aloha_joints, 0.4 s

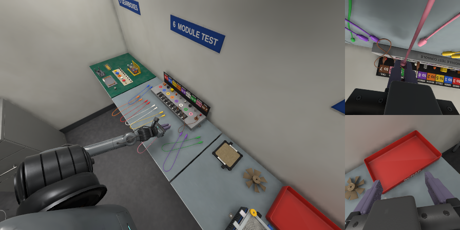R joints -6 -3 20 133 16 -78 -13, 453 -431 225, 68 -30 -67, -41 -91 0, 94. L joints -33 39 2 114 0 -23 -140, 443 395 73, 86 1 -51, -2 100 -1, 11. Torso joints 476. Base. Head 50 55. Camera 206 56 798, 37 44 -82, 77 -64 0
[-0.579, 0.673, 0.039, 1.997, -0.001, -0.396, -2.446, 0.11, -0.109, -0.046, 0.349, 2.324, 0.274, -1.364, -0.231, 1.00, 0.476, 0.000, 0.000, 0.000, 0.881, 0.956]

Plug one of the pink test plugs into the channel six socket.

[-0.485, 0.719, 0.251, 2.056, -0.429, -0.549, -1.656, 0.00, -0.109, -0.042, 0.347, 2.325, 0.276, -1.367, -0.228, 1.00, 0.475, 0.000, 0.000, 0.000, 0.880, 0.956]
